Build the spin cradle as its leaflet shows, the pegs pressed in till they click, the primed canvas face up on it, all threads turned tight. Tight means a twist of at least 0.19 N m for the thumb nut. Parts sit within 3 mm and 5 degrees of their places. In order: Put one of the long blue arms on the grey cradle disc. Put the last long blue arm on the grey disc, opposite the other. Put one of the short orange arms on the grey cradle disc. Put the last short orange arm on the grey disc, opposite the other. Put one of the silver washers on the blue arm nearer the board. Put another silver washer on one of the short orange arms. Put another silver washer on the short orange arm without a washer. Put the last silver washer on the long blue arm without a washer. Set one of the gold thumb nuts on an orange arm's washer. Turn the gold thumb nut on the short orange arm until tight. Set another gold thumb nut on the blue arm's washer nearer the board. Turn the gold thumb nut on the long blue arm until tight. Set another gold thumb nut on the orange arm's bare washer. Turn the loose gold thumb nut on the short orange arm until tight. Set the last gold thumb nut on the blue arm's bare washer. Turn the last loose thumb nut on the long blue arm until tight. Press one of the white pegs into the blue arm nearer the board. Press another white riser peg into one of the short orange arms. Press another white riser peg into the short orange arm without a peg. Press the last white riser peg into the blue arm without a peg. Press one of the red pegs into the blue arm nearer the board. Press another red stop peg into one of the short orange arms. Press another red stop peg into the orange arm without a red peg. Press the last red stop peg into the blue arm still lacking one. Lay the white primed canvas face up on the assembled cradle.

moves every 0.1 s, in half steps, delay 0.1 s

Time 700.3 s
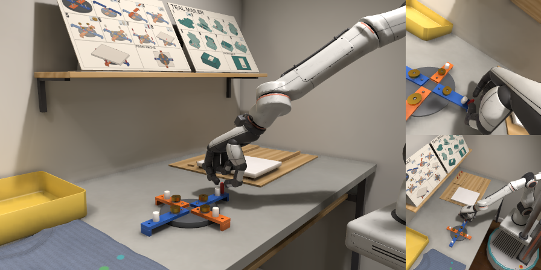C510 R514576478493600494429500571008t525546655i525588657m509562604r486558590l469556581e636463459

Rl501500502
Rm500501501r500499502l501500502
Rl501499501
R501496502t500499500i500500499
R502484504
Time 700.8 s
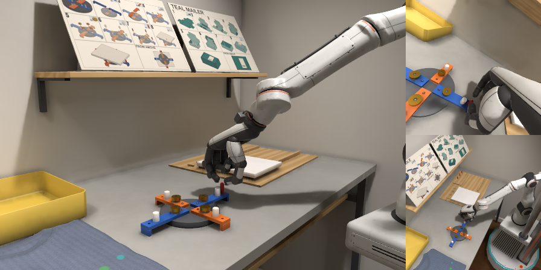C510 R514575478494600494429500570008t525546655i525588657m509562605r486557594l470556584e637463459

R503470510
R510464535500506500500
R518466565498512501500
R523470595497516504500
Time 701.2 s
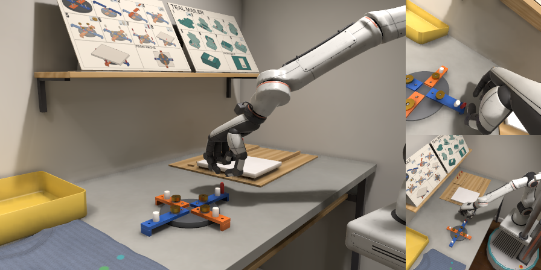C510 R516569483493600494431500573009t525545655i525588656m509562605r486557594l470555584e639462459

R528476613499518503500
R529478621499520503500
R530478623499522503500
R531478620499522503500
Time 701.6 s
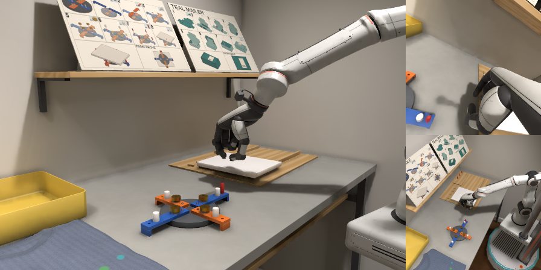C510 R522563512490599492444501583009t525545655i525588656m509562605r486557594l470555584e643462461

R531478620501522502500
R532480622501522502500
R530484623502522504500
R530488623502522504500
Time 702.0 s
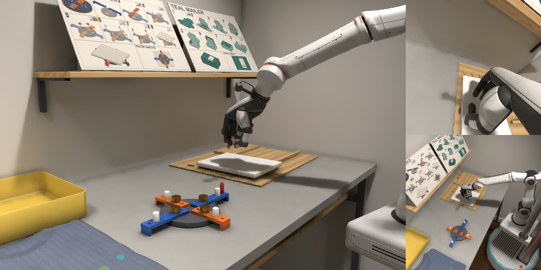C510 R528559535487599492456501590009t525545655i525589656m509562605r486557594l470555584e641462464

R530490623501522502500
R530492623501522502500
R530496623504522503500
R530500623504522503500
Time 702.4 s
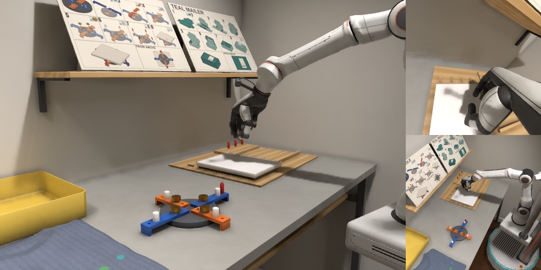C510 R535557566483598494473501596009t525545655i525589656m509562605r486557594l470555584e634464474

R530502623502522504500
R530506623502522504500
R531510620504522503500
R531512620504522503500
